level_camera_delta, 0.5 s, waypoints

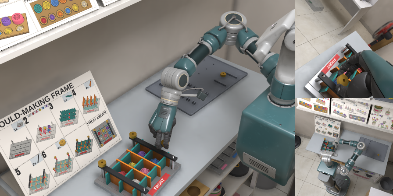R 58 902 922, 0 100 2, -40 2 -91, 17, tips 15 31 123, 24 61 125, 4 64 125, -10 43 56, -22 42 51. Base. Camera 1034, 0 61 79, 100 1 0

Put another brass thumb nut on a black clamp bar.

R444498376500475501485t503533484i497484493m502481491r500500500l500500500 B500500500
